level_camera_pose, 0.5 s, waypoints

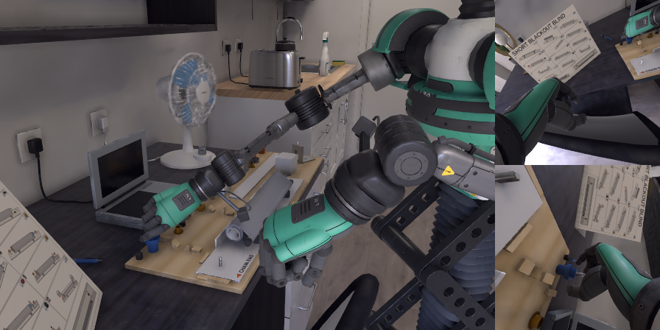R -210 451 842, -64 67 37, -50 0 -87, 31, tips 15 15 124, 15 78 125, 6 44 74, -10 40 66, -22 39 59. L 57 311 461, 3 98 20, 100 -1 -8, 13, tips 15 -27 125, 15 -66 125, 6 -44 75, -10 -41 66, -22 -39 60. Base. Camera 511, 0 33 94, 100 0 0
R448613461436567537450500413031t500500500i500500500m500500500r500500500l500500500 L514578365503598520600499492013t500500500i500500500m500500500r500500500l500500500 B500500500

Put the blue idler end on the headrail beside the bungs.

R448617461436568537450501413031 L514578365503598520600499492012r500500499
